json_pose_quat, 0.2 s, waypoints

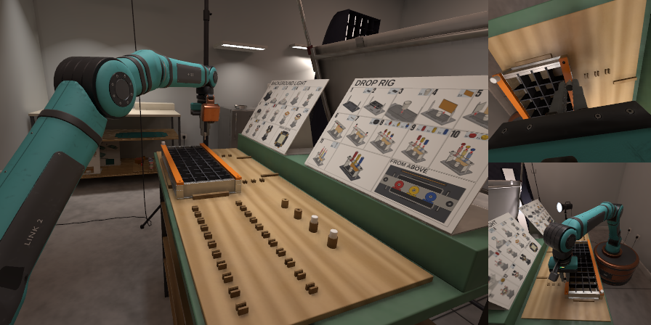R 750 641 115, 0 -1 -100, 98 -18 0, 12. Camera 314 -360 299, 52 81 -27, 85 -53 5
{"arm": {"position": [0.750, 0.641, 0.115], "rotation": [0.002, 0.767, 0.641, -0.002], "gripper": 0.012}}

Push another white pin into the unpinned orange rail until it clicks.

{"arm": {"position": [0.752, 0.672, 0.103], "rotation": [0.000, 0.767, 0.641, 0.000], "gripper": 0.000}}
